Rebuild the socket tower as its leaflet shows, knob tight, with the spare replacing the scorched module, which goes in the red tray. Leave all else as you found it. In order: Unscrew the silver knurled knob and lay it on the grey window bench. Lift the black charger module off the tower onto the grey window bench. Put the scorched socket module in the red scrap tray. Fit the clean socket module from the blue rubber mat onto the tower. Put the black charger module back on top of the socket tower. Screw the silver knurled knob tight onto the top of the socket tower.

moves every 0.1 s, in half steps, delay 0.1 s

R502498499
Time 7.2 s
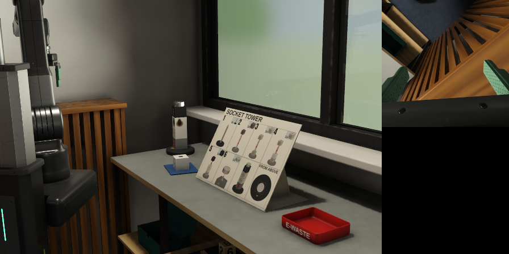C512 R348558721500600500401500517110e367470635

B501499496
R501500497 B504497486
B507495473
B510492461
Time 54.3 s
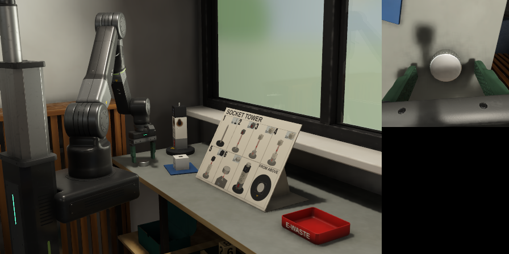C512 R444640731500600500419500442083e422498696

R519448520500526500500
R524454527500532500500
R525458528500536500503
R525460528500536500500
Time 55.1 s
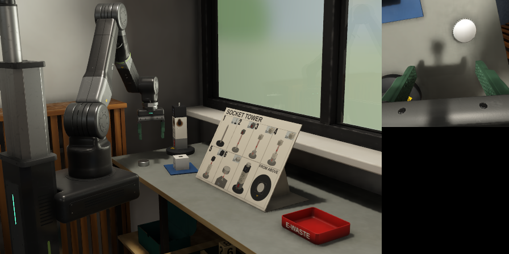C512 R453619743500600500401500484086e425491688

R523460529500534500500
R524458530500534500500
R525458528502536501500
R525460528502536501500
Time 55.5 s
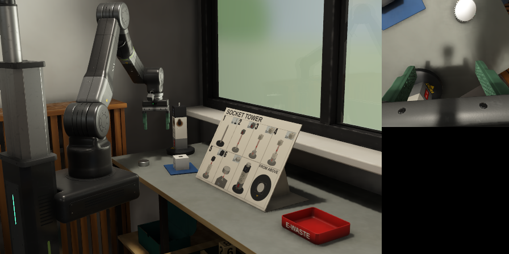C512 R459610750500600500401500511086e427491687

R524458527500536500500
R524458530500536500500
R524460530500536500500
R525460528500536500500
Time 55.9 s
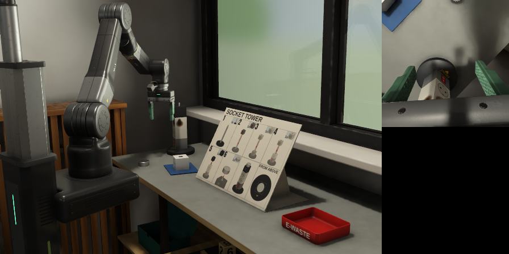C512 R464601756500600500408500539086e429491688

R525460528501534498500
R523458529501534498500
R523458529500536500500
R525458528500536500500
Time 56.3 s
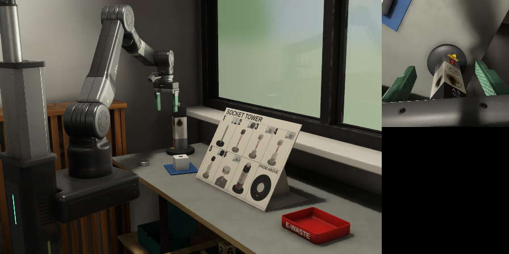C512 R470592763500600500422500562086e431493689

R525460528500536500497
R525460528502536501497
R524464530502536501500
R524476530500534500500
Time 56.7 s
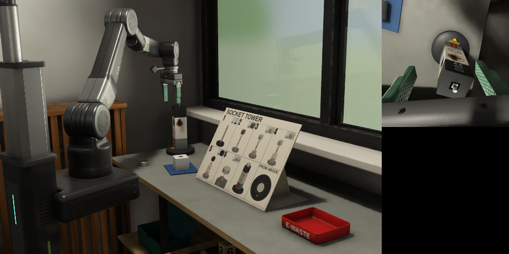C512 R475584770500600500442500581083e433496692

R524490527500534500500
R523506525501532498500
R519516523501528498500
R513514517500520500503
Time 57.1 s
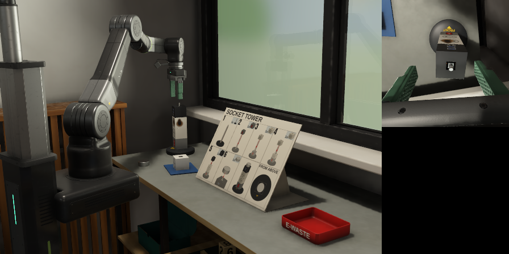C512 R481581777500600500465500594083e436503698

R509510508502512501500
hold
R499500497
R498498499500500500500
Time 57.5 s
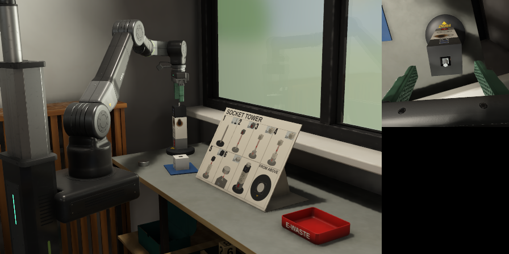C512 R483584780500600500475500597086e438506700

hold
hold
hold
R500508496500500500497
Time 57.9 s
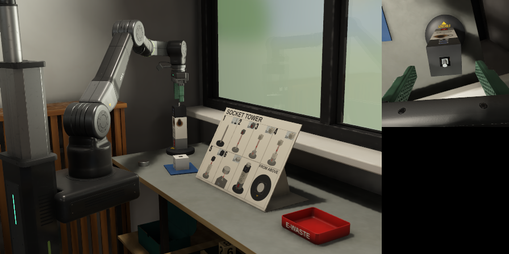C512 R483584780500600500475500597086e438506701

R500522496
R499540497
R499552497501500498495
R499552497
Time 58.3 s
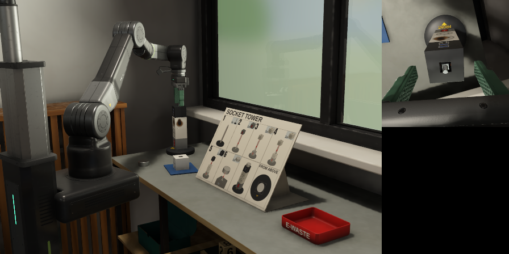C512 R483591780500600500475500597078e438507701

R499544497
R501532498
R502522497
R500510496
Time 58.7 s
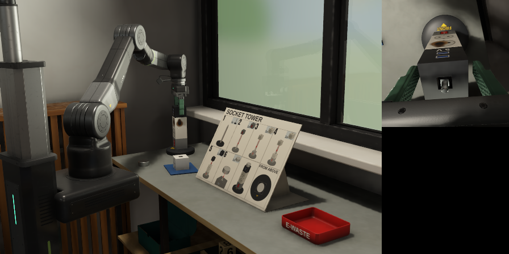C512 R483600780501600500475500597078e439510704

hold
R499498497
hold
R501498498500500500460
R501498498500500500460
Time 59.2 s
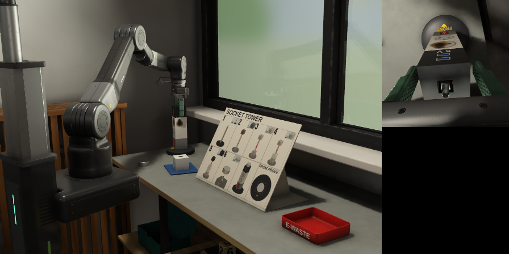C512 R483601780501600500475500597078e439511704

R499498497500500500460
hold
hold
R500498496502500501460
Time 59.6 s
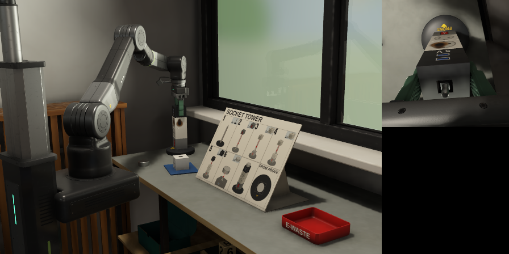C512 R483601780501600500475500597056e439511704

R500496496502500501490
R501486498500500500490
R501470498500500500490
R499444497
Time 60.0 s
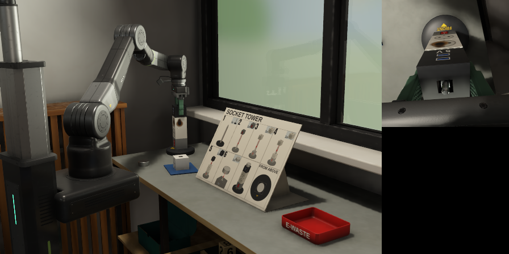C512 R483600780500600500475500597056e439510704

R500424496
R499414497
R498416496
R490428494
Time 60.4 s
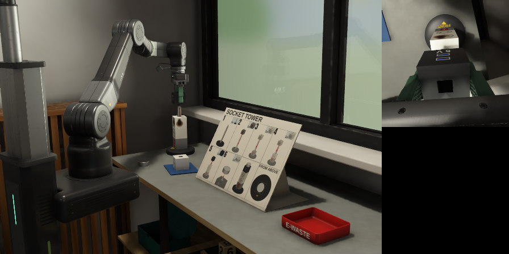C512 R483583780500600501475500597056e438506700

R478450490
R460486482
R441520473
R429544467
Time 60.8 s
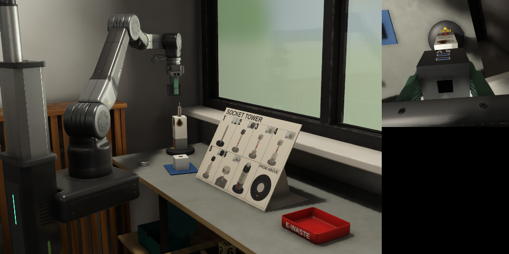C512 R476577777500600500475500597056e434501697

R428560461
R435572456
R447578451
R461584448
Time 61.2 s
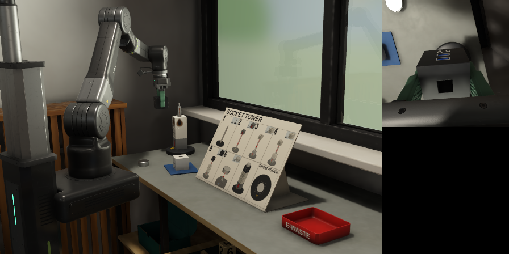C512 R461591769500600500475500597056e427494692

R475590447
R491592447
R503592446
R510592446
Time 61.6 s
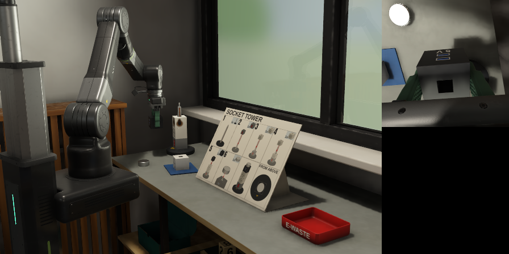C512 R457612758500600500475500597056e425494692

R511592449
R510588455
R508578466
R504556481
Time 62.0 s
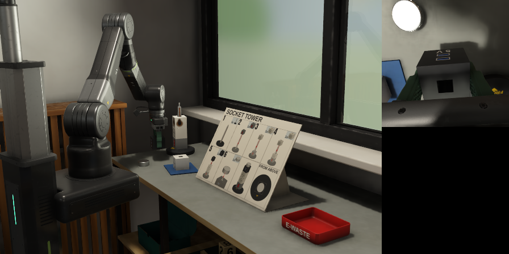C512 R459632748500600500475500597056e429500697

R500534491
R500514496
hold
hold
